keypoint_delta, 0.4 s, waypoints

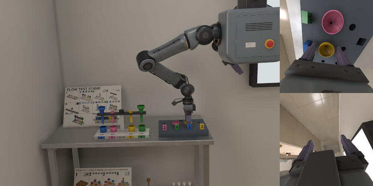R 607 239 1666, 57 81 -10, 16 0 99, 94. L 276 541 1615, 0 100 0, 7 0 100, 65. Camera 606, -1 20 98, 100 5 0

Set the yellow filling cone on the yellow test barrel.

R500500500500500500500500500 L500500500498500473502499527
